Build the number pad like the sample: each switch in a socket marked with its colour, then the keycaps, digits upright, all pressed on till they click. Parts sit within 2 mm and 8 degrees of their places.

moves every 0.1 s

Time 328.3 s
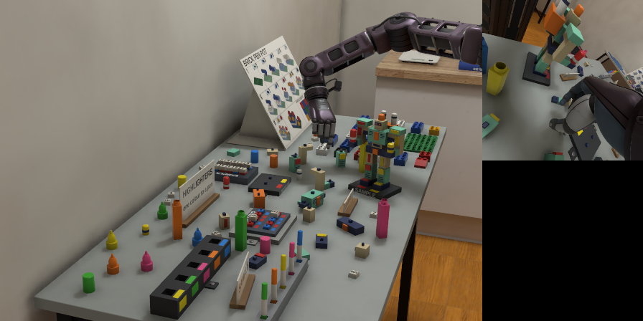C520 R559662721500600500526500403017t513518605i512560606m506536562r492534555l482533550e609590740

hold
R501500500
hold
hold
hold
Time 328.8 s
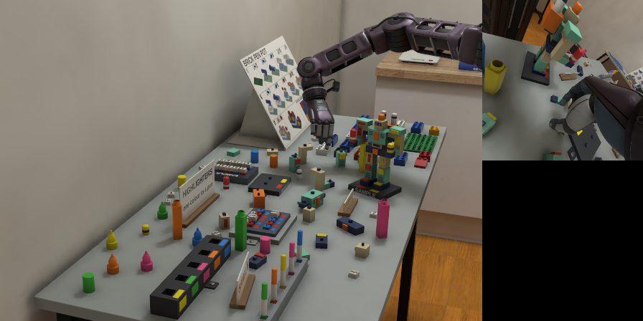C520 R558662721500600500526500404017t513518605i512560606m506536562r492534555l482533550e608590740

hold
R500498508500509500500
R500496519500519500500
R501495527500526500500
R501496531500531500500
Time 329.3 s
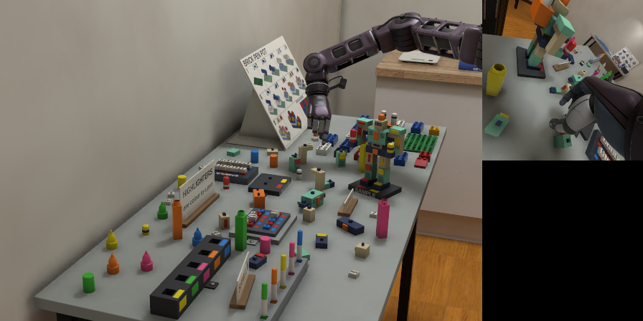C520 R558661729501600500498500400017t513518605i512560606m506536562r492534555l482533550e614591743

R500498533500533501500
R499499534500534501500
R500501534500534500500
R500503534500534500500
R500505533501533500500
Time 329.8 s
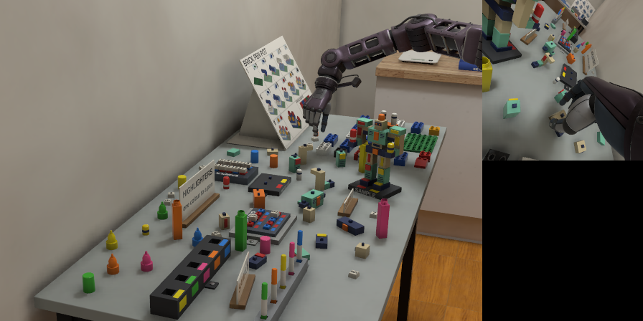C520 R557662748500600500440500420017t513518605i512560606m506536562r492534555l482533550e626592749

R499507533501533500500
R499509533500533500500
R500511534500534500500
R500512534501534501500
R500514533501534501500
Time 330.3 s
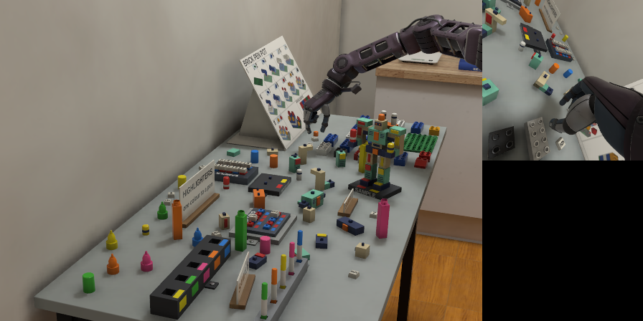C520 R557667764500600500407500464017t513518605i512560606m506536562r492534555l482533550e632593751

R499516533501533500500
R499517532501532500500
R499515525501526500500
R499511518500520500500
R499506509500510500500
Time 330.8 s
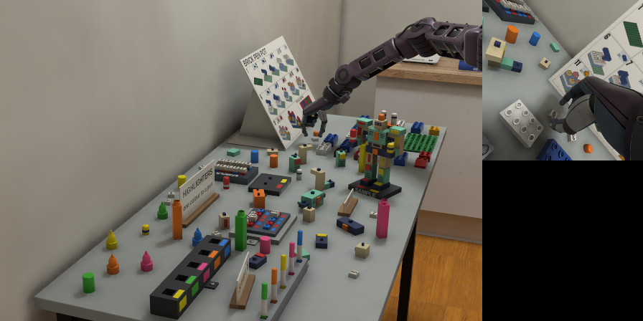C520 R556675780500600499401500517017t513518605i512560606m506536562r492534555l482533550e628595750

R500502502501503500500
hold
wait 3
R500498498
hold
R501498497
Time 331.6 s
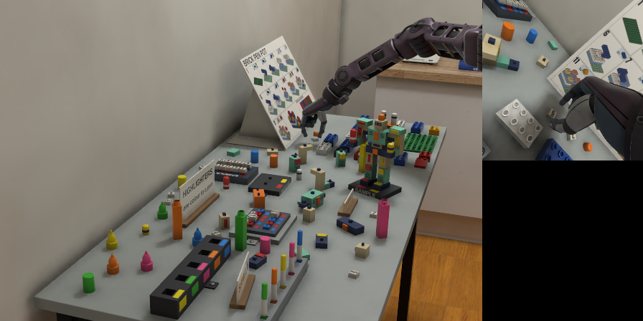C520 R556675780500600500402500517017t513518605i512560606m506536562r492534555l482533550e628595750

hold
hold
hold
R497501502
R495504504
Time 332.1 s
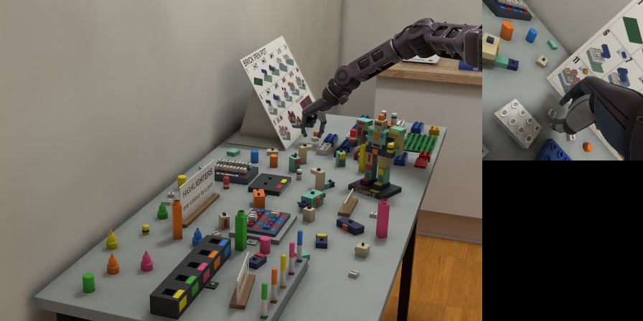C520 R556676781500600500402500517017t513518605i512560606m506536562r492534555l482533550e627596749

R495508503500499500500
R498511500
R500512499
R501512499
R501508499
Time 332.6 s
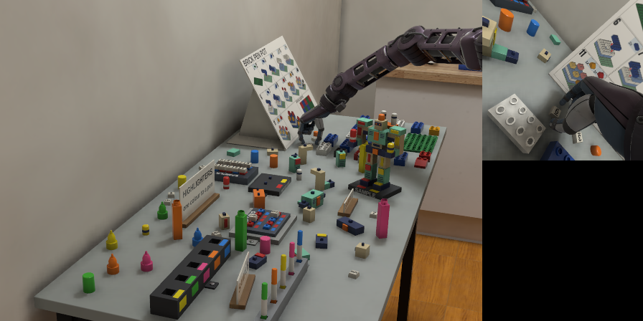C520 R555682782500600500401500516017t513518605i512560606m506536562r492534555l482533550e622601747

R501504498
R501501499
hold
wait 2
Rt500505500i500494500
hold
